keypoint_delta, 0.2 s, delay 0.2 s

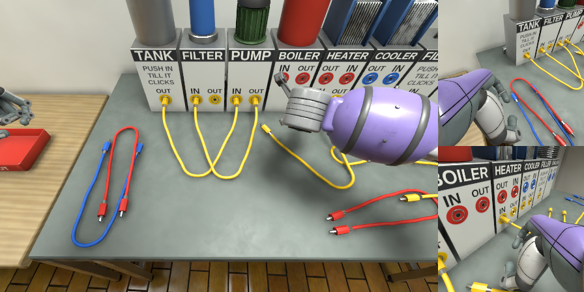R 209 412 419, -19 87 46, 92 -1 39, 16, tips 17 25 106, 17 69 108, 7 44 74, -10 40 66. L -398 309 277, 42 87 -26, -17 -20 -96, 15, tips 17 -26 106, 17 -68 108, 6 -43 74, -10 -40 66. Base. Head 0 52. Camera 500, 0 79 62, 100 0 0

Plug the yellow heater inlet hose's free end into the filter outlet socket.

R469557501486494496473494501i500500500m500500500r500499500 L500499500499499496501501505i499499500m500500500r500500500 B500500500 E501500
